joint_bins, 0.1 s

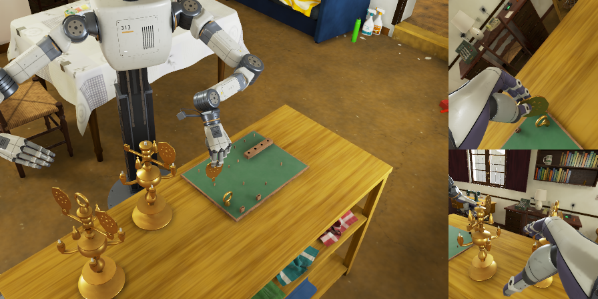R joints 32 63 -13 69 129 -76 -40, 550 -425 1178, 2 69 -72, 79 44 44, 96, tips 15 -12 123, 21 106 124, 4 106 125, -13 107 122, -28 104 102. L joints 62 31 -67 94 32 -77 59, 650 121 1061, 6 0 -100, -100 -3 -6, 0, tips 15 -41 124, 24 -55 125, 6 -54 126, -10 -40 58, -21 -40 53. Torso joints 843. Base. Camera 1721 -324 2156, -68 31 -66, 38 93 4

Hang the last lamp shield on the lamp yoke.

128 128 128 128 128 128 128 255 128 128 128 128 128 128 128 128 128 128 128 128 128 128 128 131 126 128 136 132 123 125 1 128 128 128 128 128 128 128 128 128 128 128 128 128 128 128 128 128 128 128
